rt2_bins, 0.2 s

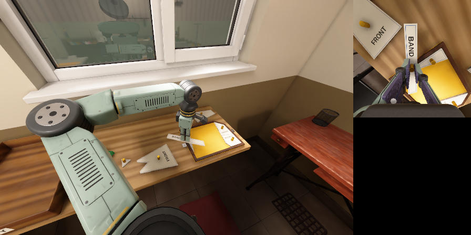R 601 -161 69, 0 0 -100, 85 -52 0, 10. Base. Head -14 40. Camera 238 -21 517, 74 -19 -64, -25 -97 0

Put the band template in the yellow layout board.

0 117 108 128 129 128 155 255 128 128 128 128 128
